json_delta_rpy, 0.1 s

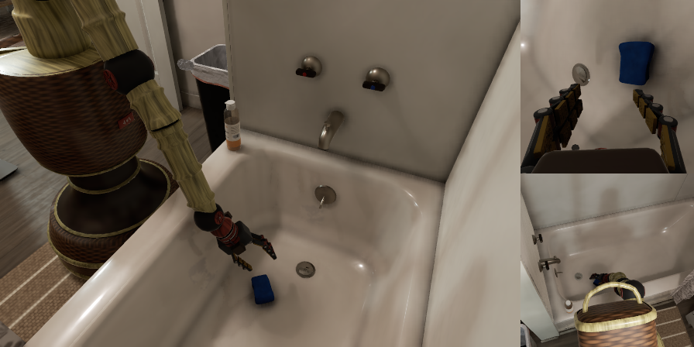R 645 -15 192, 38 31 -87, -62 -61 -49, 80. Camera 961 -599 1138, -35 67 -66, 89 45 -2

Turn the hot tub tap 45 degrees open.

{"arm": {"position": {"x": -0.3, "y": 11.5, "z": 19.5}, "rotation": {"roll": 2.9, "pitch": -0.8, "yaw": 2.0}, "grip": 0.36}}
